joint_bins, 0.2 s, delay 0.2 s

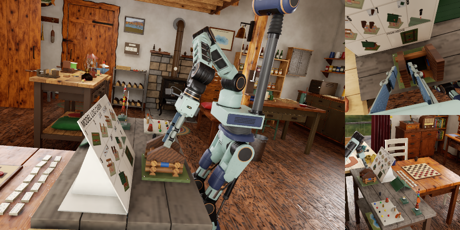R joints -30 54 46 82 -64 60 94, 434 490 149, 33 1 -94, 2 -100 -1, 38. Torso joints 410. Base. Camera 562 1354 457, -15 -96 -23, -98 12 14

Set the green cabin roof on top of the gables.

158 119 140 140 132 115 80 80 128 128 128 128
